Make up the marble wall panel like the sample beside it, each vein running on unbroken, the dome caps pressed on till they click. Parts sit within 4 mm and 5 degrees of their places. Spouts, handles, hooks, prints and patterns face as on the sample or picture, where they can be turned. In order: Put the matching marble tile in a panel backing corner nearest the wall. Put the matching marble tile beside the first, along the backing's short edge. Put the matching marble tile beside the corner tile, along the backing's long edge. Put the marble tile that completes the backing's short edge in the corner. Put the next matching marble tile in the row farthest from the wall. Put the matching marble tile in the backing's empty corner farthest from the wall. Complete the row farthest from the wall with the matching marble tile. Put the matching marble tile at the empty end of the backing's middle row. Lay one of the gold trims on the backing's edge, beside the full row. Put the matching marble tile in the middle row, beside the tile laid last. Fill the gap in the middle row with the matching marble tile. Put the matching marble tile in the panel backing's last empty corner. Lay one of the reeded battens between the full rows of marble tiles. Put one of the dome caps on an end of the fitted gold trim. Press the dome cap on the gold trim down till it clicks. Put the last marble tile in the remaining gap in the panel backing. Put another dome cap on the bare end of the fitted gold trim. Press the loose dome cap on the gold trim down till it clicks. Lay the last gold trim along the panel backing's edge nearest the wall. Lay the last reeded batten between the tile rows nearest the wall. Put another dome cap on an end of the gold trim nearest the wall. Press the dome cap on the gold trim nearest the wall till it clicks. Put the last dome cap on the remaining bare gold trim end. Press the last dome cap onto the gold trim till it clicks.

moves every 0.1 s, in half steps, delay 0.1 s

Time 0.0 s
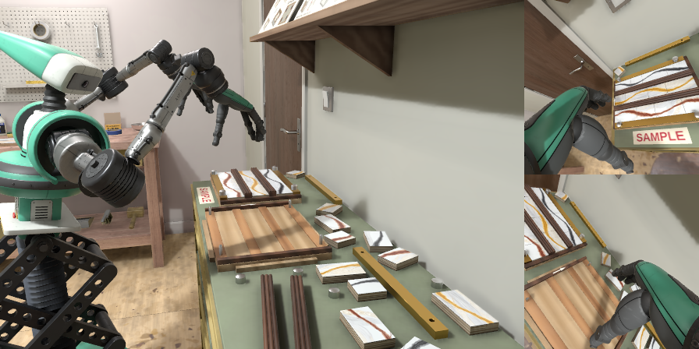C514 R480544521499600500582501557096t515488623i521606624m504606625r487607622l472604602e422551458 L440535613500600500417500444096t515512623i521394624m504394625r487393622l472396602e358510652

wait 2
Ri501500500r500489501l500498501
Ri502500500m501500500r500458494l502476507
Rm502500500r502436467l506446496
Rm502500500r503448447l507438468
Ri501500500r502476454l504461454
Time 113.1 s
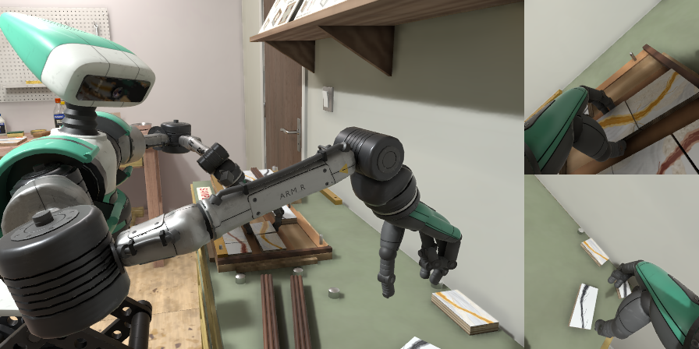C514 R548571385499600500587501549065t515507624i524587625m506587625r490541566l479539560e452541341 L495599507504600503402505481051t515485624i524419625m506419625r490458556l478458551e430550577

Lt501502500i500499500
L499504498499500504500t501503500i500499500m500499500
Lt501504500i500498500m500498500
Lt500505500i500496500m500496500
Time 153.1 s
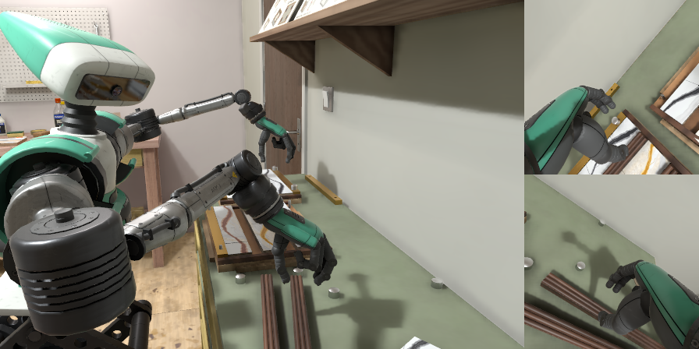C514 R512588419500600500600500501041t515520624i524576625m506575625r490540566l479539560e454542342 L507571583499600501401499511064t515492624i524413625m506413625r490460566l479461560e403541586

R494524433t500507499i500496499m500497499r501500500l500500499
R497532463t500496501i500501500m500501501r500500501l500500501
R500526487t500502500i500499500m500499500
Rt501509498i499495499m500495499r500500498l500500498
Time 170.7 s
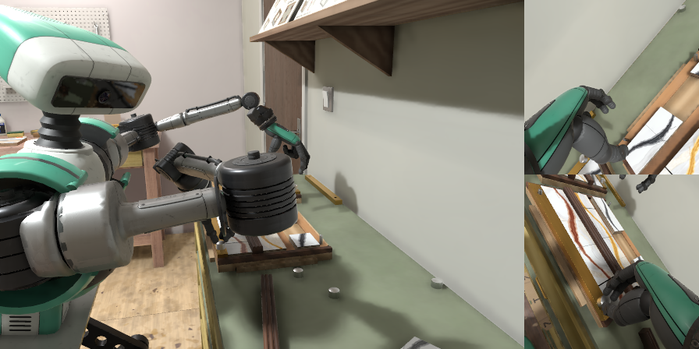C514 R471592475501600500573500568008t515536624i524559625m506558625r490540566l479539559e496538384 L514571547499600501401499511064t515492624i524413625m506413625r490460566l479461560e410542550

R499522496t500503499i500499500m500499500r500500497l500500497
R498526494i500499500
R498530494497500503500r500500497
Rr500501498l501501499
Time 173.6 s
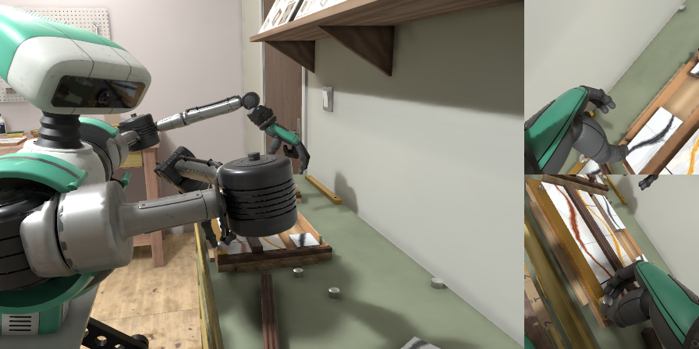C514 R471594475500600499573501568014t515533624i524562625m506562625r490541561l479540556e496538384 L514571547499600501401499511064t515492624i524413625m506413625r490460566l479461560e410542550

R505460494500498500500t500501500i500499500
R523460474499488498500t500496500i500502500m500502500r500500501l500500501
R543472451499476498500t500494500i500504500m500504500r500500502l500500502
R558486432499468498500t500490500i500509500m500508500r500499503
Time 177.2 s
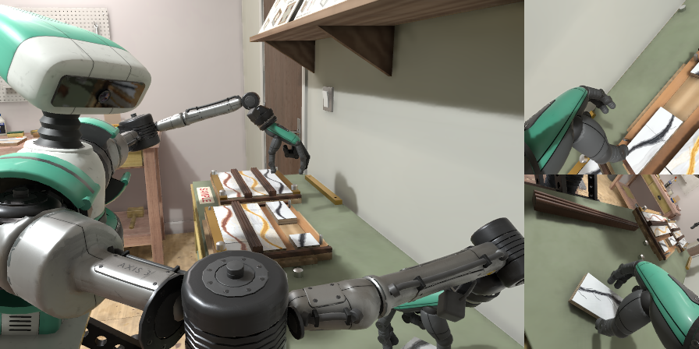C514 R551602386507599507431500573060t515510624i524584625m506585625r490540566l479539560e491553337 L514571547499600501401499511064t515492624i524413625m506413625r490460566l479461560e410542550

R500510500t500505500i500495500
Rm500495500
Rt500504500m500498500
R498500501t501513499i499494500m500495499r500500497l500500498
R498496501t501522497i499490499m500491498
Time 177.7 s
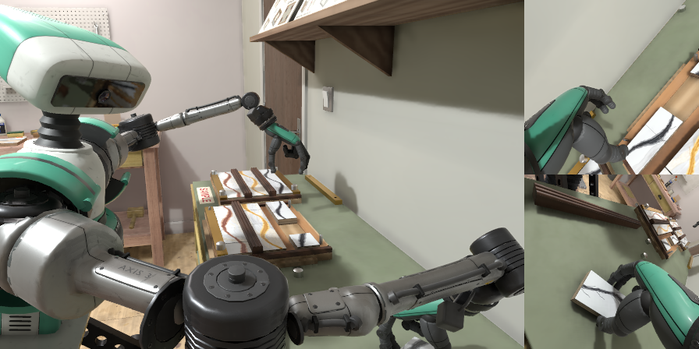C514 R551604386508599507431500573052t515513624i524580625m506581625r490540566l479539560e491554337 L514571547499600501401499511064t515492624i524413625m506413625r490460566l479461560e410542550

R498478501l501500497
R499458504500504500500t501519497i499489499m500490498r500500497l501501497
R494448521500524500500t501515497i499491499m500491498e491480478
R485452540499546498500t501513498i500492499m500493499r500500497l500500498e477480455
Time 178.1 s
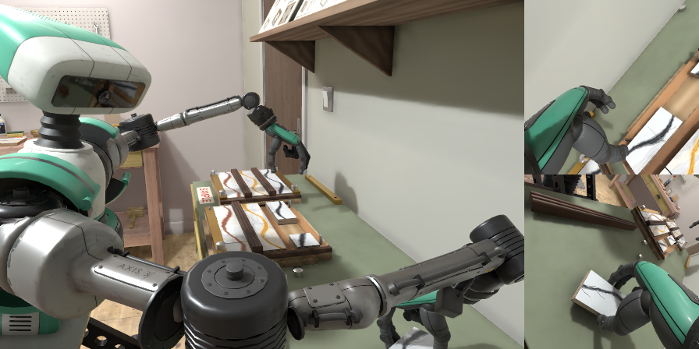C514 R551599387508599506433500575050t515515625i524580625m506580625r490540562l479540556e491553337 L514571547499600501401499511064t515492624i524413625m506413625r490460566l479461560e410542550

R479468553501560497500t501511498i500493499m500494499r500500497l500500498e471490446
R477480562504568499500t501510499i500494499m500495499l500500498e470494451
R476488564504572499500t501509499i499495499m500496499r500501497l500501498
R477490566501572497500i499496500l500501498
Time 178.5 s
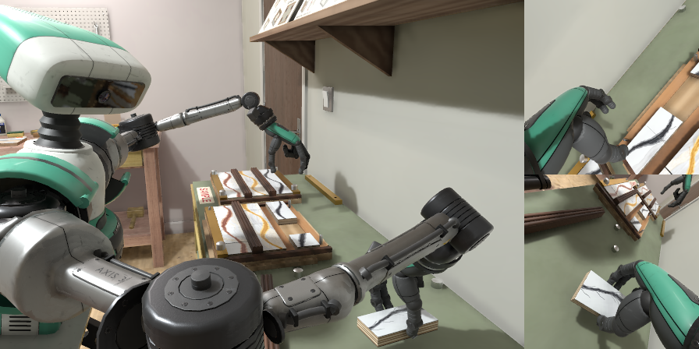C514 R547593398511599502472501596051t515514624i524579625m506580625r490540559l479540554e486550328 L514571547499600501401499511064t515492624i524413625m506413625r490460566l479461560e410542550

R477492566501572497500
R478490565501572497500r500501499
R478490565501572497500i500495499l500501499
R477488566501570497500r500501499e514474519
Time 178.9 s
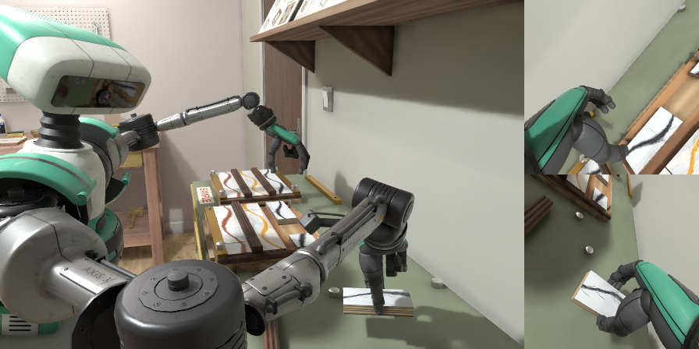C514 R543591411512599496523502597051t515514624i524580625m506580625r490541557l478541552e482548323 L514571547499600501401499511064t515492624i524413625m506413625r490460566l479461560e410542550

R477490566502570499500r500501499e522470531
R478490565502572499500r500501499e532476549
R480490565499574498500t500510499r500501499
R480488565499572498500
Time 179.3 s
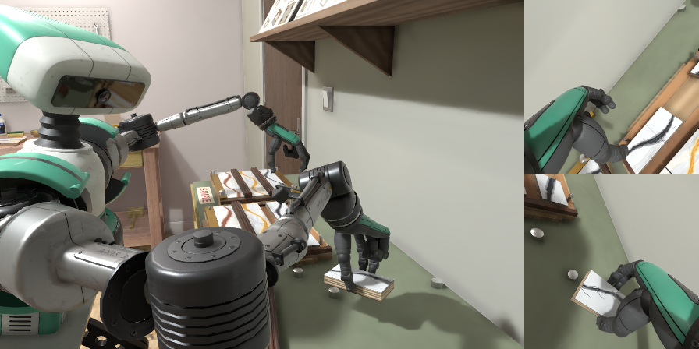C514 R538590424509599490567501574051t515514624i524580625m506580625r490542556l478542551e487543329 L514571547499600501401499511064t515492624i524413625m506413625r490460566l479461560e410542550

R480488565499570498500
R482490558499564498500
R485492547499552498500
R489494533500538500500e514488558
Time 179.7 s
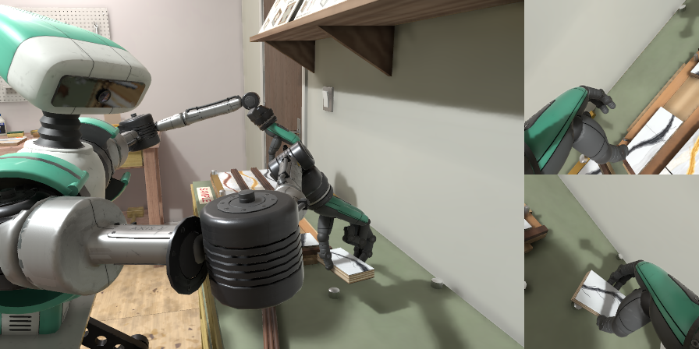C514 R534588437505599486594500535051t515514624i524580625m506580625r490543556l478542551e495540347 L514571547499600501401499511064t515492624i524413625m506413625r490460566l479461560e410542550

R495496516500520500500e506488534
hold
hold
hold
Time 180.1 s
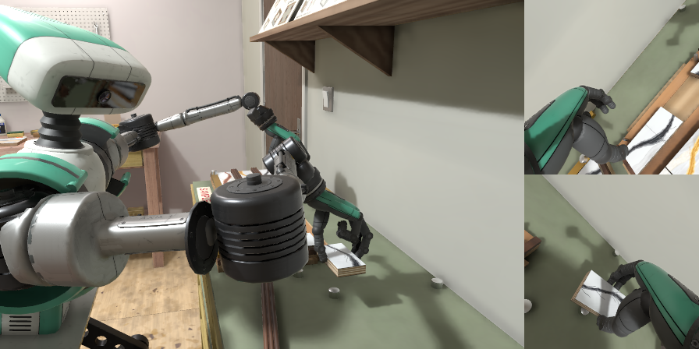C514 R533587440504599485597500523051t515514624i524580625m506580625r490543556l478542551e497538355 L514571547499600501401499511064t515492624i524413625m506413625r490460566l479461560e410542550

B500505500
B500513500
B500522500
B500531500
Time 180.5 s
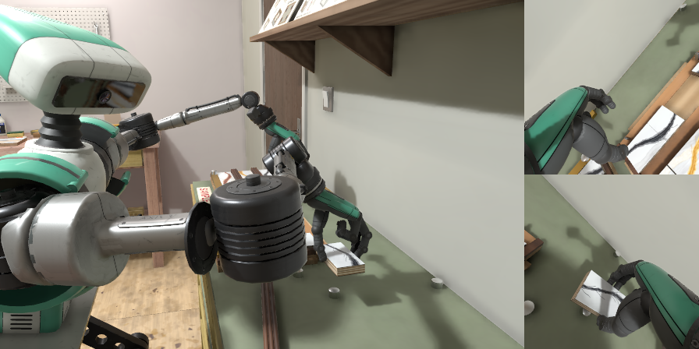C514 R533587442504599485597500523051t515514624i524580625m506580625r490543556l478542551e496538357 L514571549499600501401499511064t515492624i524413625m506413625r490460566l479461560e410542552

B499540500
B499547500
R497498503 B499551500
Rt502510499i499495500 B500555500
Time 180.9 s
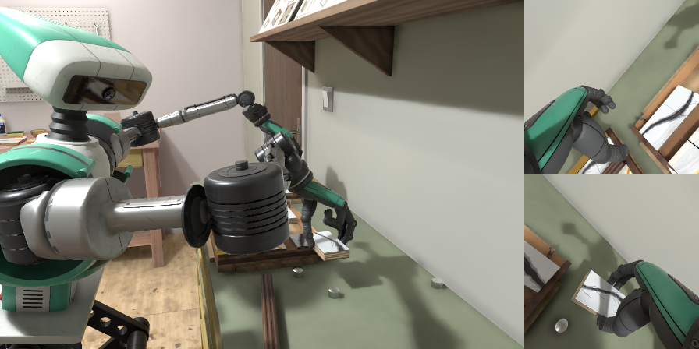C514 R529587459504599485597500523051t515514624i524580625m506580625r490543556l478542551e493538373 L510571567499600501401499511064t515492624i524413625m506413625r490460566l479461560e406542567

B500558500
B500559500
B499559500
Rt500510499i500494500 B499557500
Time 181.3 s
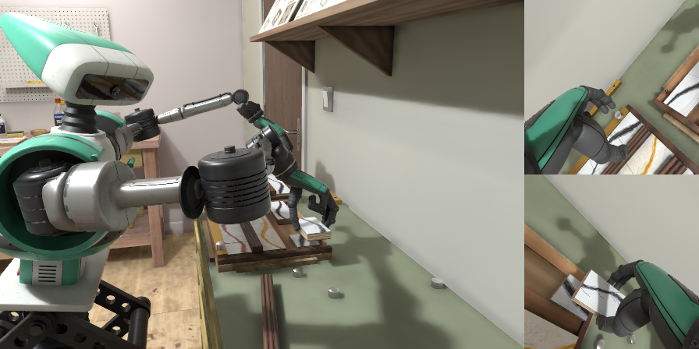C514 R523587483504599485597500523051t516514624i523580625m506580625r490543556l478542551e488538396 L505571591499600501401499511064t515492624i524413625m506413625r490460566l479461560e401542590

B499553500
B500547500
B500541500
B500534500
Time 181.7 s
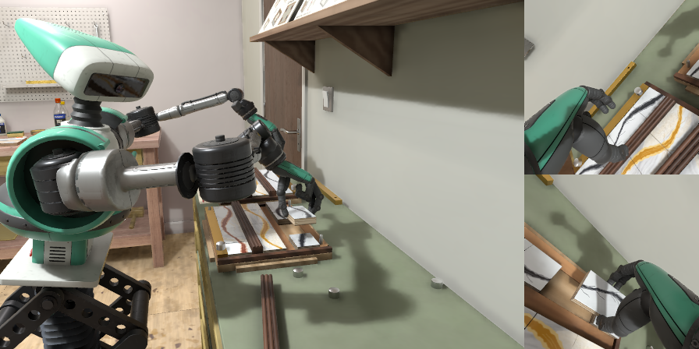C514 R518587504504599485597500523051t516514624i524580626m506580625r490543556l478542551e482538418 L499571612499600501401499511064t515492624i524413625m506413625r490460566l479461560e396542612

B500525500
B500516500
Rt500509499i500495499
hold
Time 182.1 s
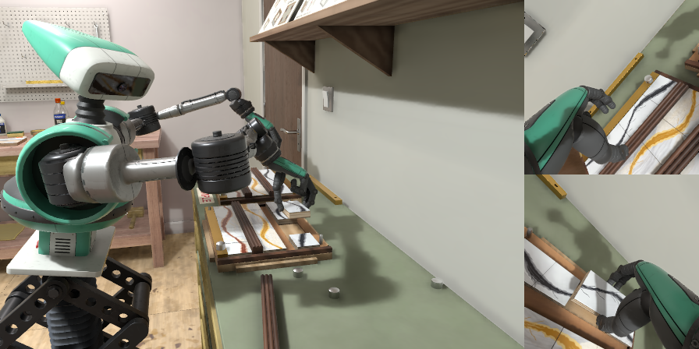C514 R516587514504599484597500523051t516514624i524580626m506580625r490543556l478542551e480538429 L497571621499600500401499511064t515492624i524413625m506413625r490460566l479461560e394542623

hold
R501506491m499496500 B500501500
R499514490503500501500
R499518490503502501500
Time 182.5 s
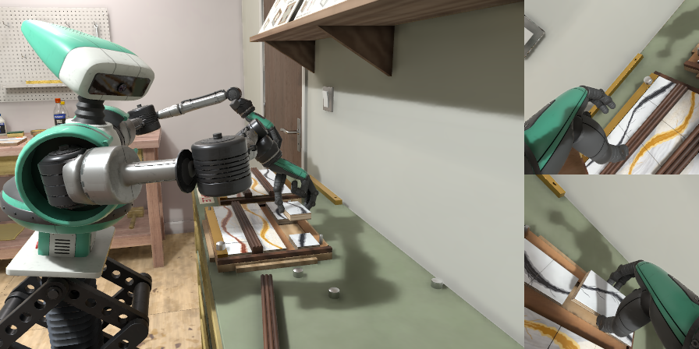C514 R517588512504599485597500523051t515514624i524580625m506580625r490543556l478542551e480538428 L498571620499600501401499511064t515492624i524413625m506413625r490460566l479461560e394542623

R500516487503502501500
R501520489
R500522494
R500522500
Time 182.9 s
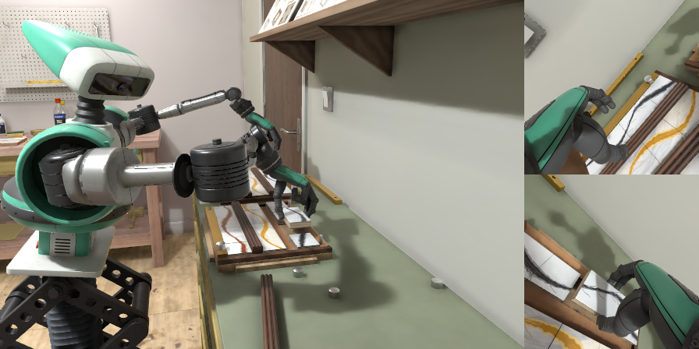C514 R516592511503599487598500522051t515514624i524580625m506580626r490543556l478542551e479540426 L498571621499600501401499511064t515492624i524413625m506413625r490460566l479461560e393542624

R499518503
R499510504
R499504504501500497500
R496506501506500494500
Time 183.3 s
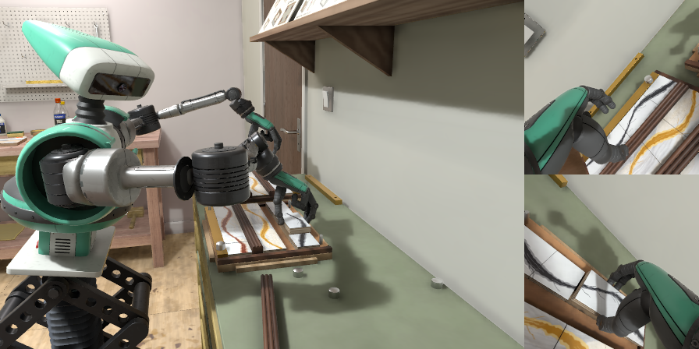C514 R516595511503599487598500522051t515514624i524580625m506580626r490543556l478542551e480542426 L497571621499600501401499511064t515492624i524413625m506413625r490460566l479461560e393542623

R494512495512500490500t500508499m500496499r500500501
R496514493512500490500
R497514497
R497508497t500509499
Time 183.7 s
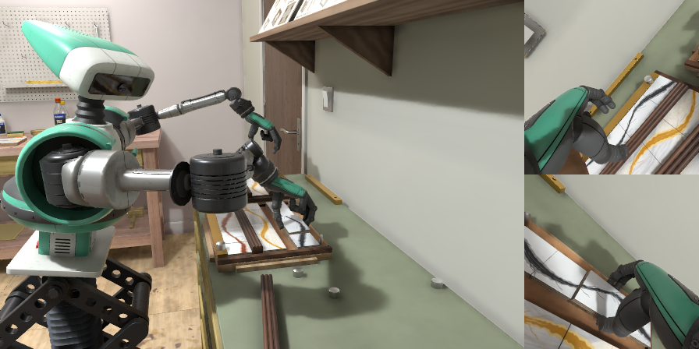C514 R516598511509599493597493522051t516513624i524579625m506580625r490543557l478542551e479544423 L497571621499600501401499511064t515492624i524413625m506413625r490460566l479461560e393542623

R495506497499500503500t500507500i499496500m500497500
R497504499497500509500t500502500i500499500m500499500
R502506499496500514500t500499500i500501500m500501500
Rt500498500
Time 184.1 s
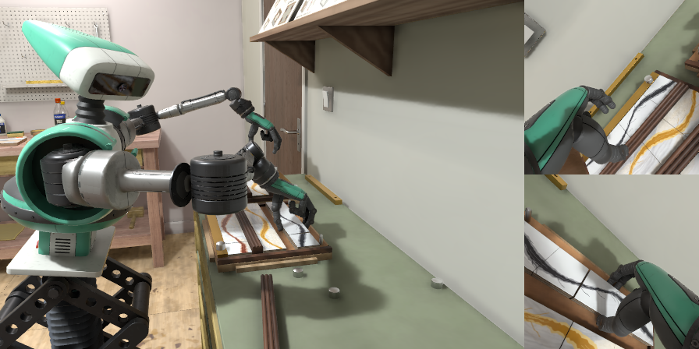C514 R515599511505600492598497522052t516514624i524581625m506581626r490543557l478542551e479545423 L497571621499600501401499511064t515492624i524413625m506413625r490460566l479461560e393542623

R499502498499500504500t500497500i500501500m500501500
Rt500497500i500502500m500502500
Rt500496500i500504500m500504500
hold
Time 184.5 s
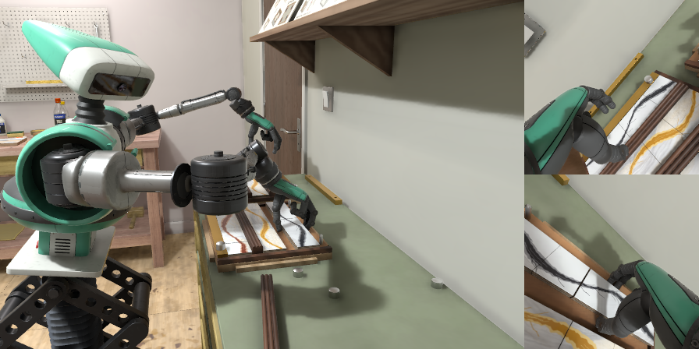C514 R515600510502600491598500522057t516511624i524583625m506583625r490543557l478542551e479545423 L498571621499600501401499511064t515492624i524413625m506413625r490460566l479461560e393542623

R500498500i500502500m500502500r500499501l500499501
R500494500r500498503l500500503e500490500
R500478500i499500500r500497504l500499504
R499460496500496500500t499502500i499498500m500498500r500499508l501498507
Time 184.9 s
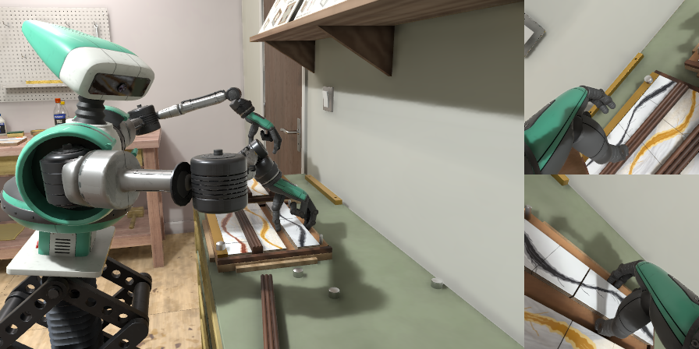C514 R515599510501600491598501522062t516508624i524585625m506585625r490541559l478542553e479545424 L498571621499600501401499511064t515492624i524413625m506413625r490460566l479461560e393542623

R499448475502484499500t500506500i499497500
R499450450502472499500t499503500m500498500
R498466427503460501500t500504500i500498500m500498500
R497488417503452503500t500512499i500494500m500493499r500500498l500500499
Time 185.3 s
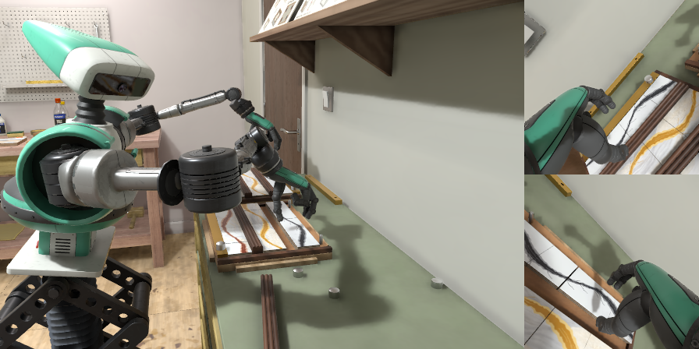C514 R515590504503600492594500535056t515512624i523583625m506583625r490540566l479539559e476541416 L497571621499600501401499511064t515492624i524413625m506413625r490460566l479461560e393542623

R498500413503448503500t500503500i500495500m500495500r500500501l500500501e436508396
R500502412503448503500t500506500m500496500r499500500l501500500e432506408
R500498414503450503500t501514498i500491499m500492499r500500498l500500498
R499500415503450503500t500503500i500496500m500496500r500500501l500499500
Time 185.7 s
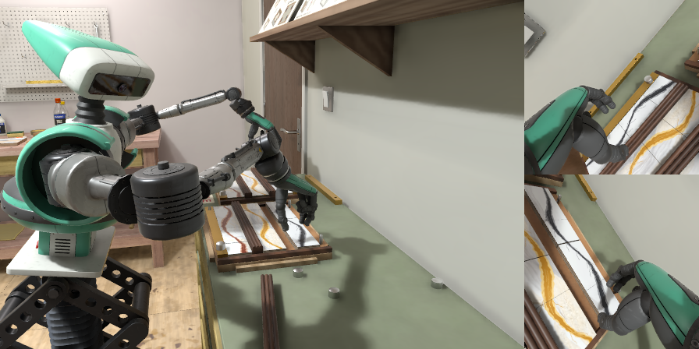C514 R515589486503600496575501567044t515519624i523578625m506578625r490540566l479539559e464543395 L498571621499600501401499511064t515492624i524413625m506413625r490460566l479461560e393542623

R498500413503448503500i500499500m500499500r500500501l500500501
R500502414501448504500t500503500i500497500m500497500r500501500l501500500
R502512420501452504500t500499500i500499500m500498500r500500501l500500501
R499528431501458504500t500502500m500498500r500499500
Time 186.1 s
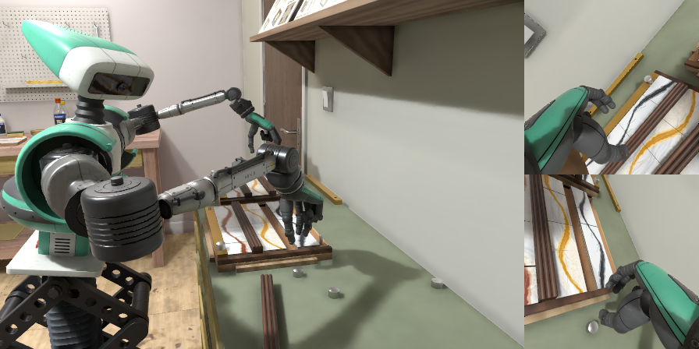C514 R515589469501600499546500589033t515525624i523572625m506573625r490541565l479539559e451545383 L497571621499600501401499511064t515492624i524413625m506413625r490460566l479461560e393542623

R498538454501472502500t500508498i500495499m500495499r500500499l500500499
R500538479500486500500t500499500i500500501m501500500r499500500l501500500
R501526496t500505499i500497499m500497499r500500499l501500499
Rt500494502i500501501m500501501r500500501l500500501
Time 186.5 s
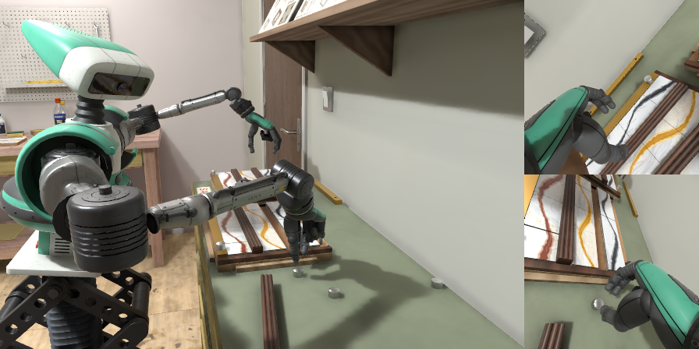C514 R515597461500600500530500595027t515528623i524570625m506570625r490540565l479539559e447547381 L497571621499600501401499511064t515492624i524413625m506413625r490460566l479461560e393542623

Rt500496501
hold
R498502501
R498514501499498503500
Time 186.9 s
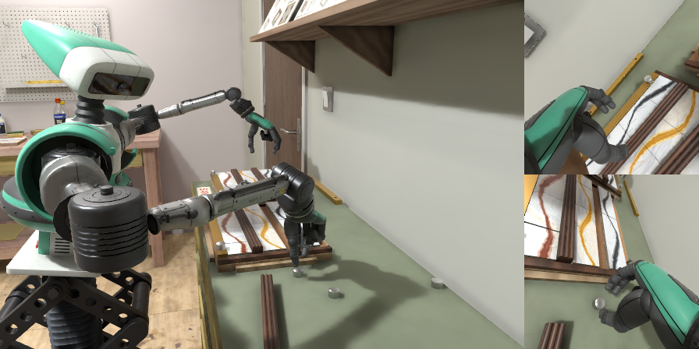C514 R515597461500600500530500595031t515524624i524570626m506570625r490540566l478539560e448547381 L497571621499600501401499511064t515492624i524413625m506413625r490460566l479461560e393542623

R498528501t500502500i500497500m500497500
R501536502t500504499i500497499m500498499
R500534500t500502500i500497500m500498500
R500522500t500504500i500494500m500495500
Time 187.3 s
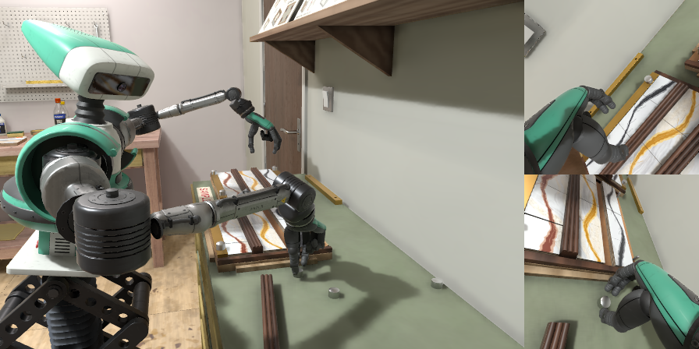C514 R515603461499600499529501596027t515526624i523568625m506568625r490540566l478539560e448549381 L498571621499600501401499511064t515492624i524413625m506413625r490460566l479461560e393542623

R497512499i500496500
Rt500503500i500494500m500495500
R500500500t500503500i500497500m500496500
Rt500503500
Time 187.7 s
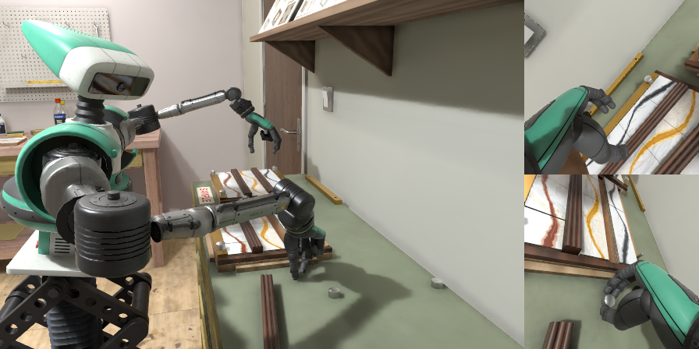C514 R514605461499600499530501596019t515529624i524562626m506563625r490540566l478539560e448549381 L497571621499600501401499511064t515492624i524413625m506413625r490460566l479461560e393542623

Rt500504500
Rt500503499i500497499m500498499
R500496500t500507498i499495498m500496498r500500497l501500498
R500478500t500509497i499493498m500495498
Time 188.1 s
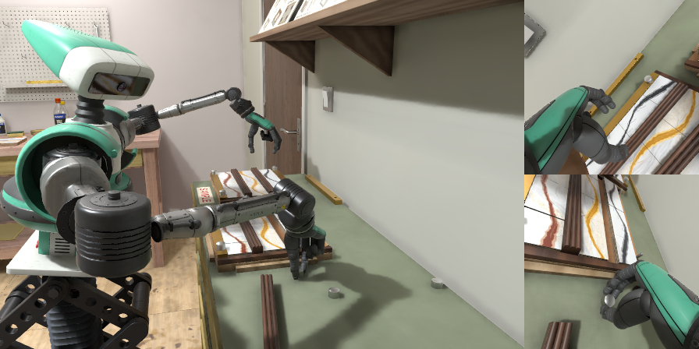C514 R514605461499600499530501596016t516530624i524561626m506562625r490540566l478539560e448549381 L497571621499600501401499511064t515492624i524413625m506413625r490460566l479461560e393542623

R497454503i499495498r500500497l501501497
R489432512500506500500t500510497i499494498m500495498r500500497l501500497
R479422527500510500500r500500497e497478497
R464436553500520500500i499495499r500500497l500500498e503478501
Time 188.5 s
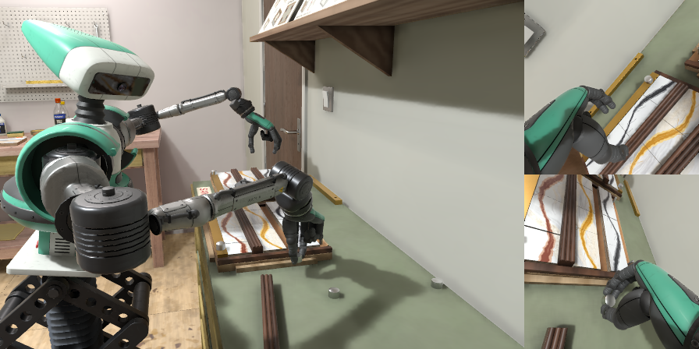C514 R513595462499600499532501595014t515531624i524560625m506561625r490540562l479539556e448548381 L498571621499600501401499511064t515492624i524413625m506413625r490460566l479461560e393542623

R448458575500528500500r500500497l500500498
R438482589500532500500
R435494594500534500500r500501497l500501498
R434500596500534500500
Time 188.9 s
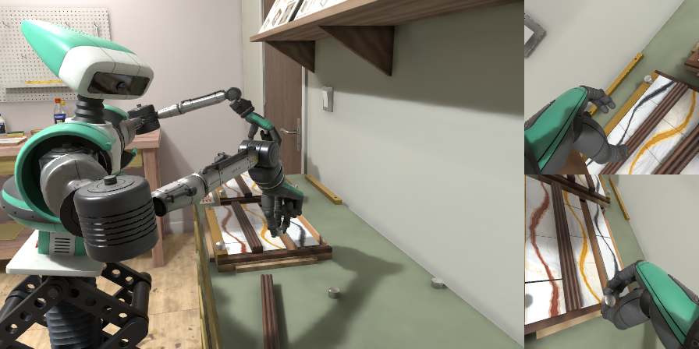C514 R502588478500600499550501587014t515531624i524560625m506561625r490540559l479539554e450544382 L497571621499600501401499511064t515492624i524413625m506413625r490460566l479461560e393541623

R434498596502536499500e557484547
R434498596502536499500r500501499l500501499
R436498596501536502500
R434498596503536501500
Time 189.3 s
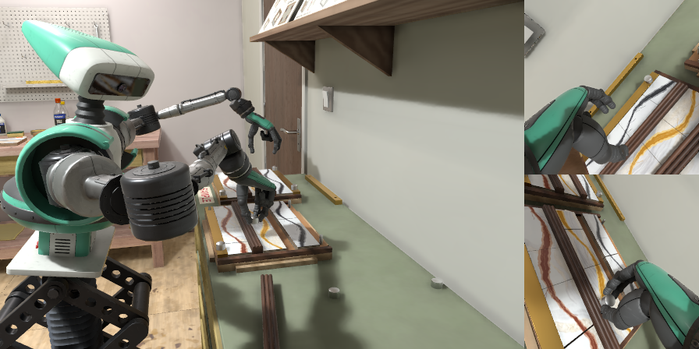C514 R489588498500600499570501572014t515531624i524560625m506561625r490541557l478541552e462542393 L497571621499600501401499511064t515492624i524413625m506413625r490460566l479461560e394542623

R433500594502536499500t501510497r499501499l500501499
R433500594500534500500e562474640
R434498596500534500500
R434498596500536500500
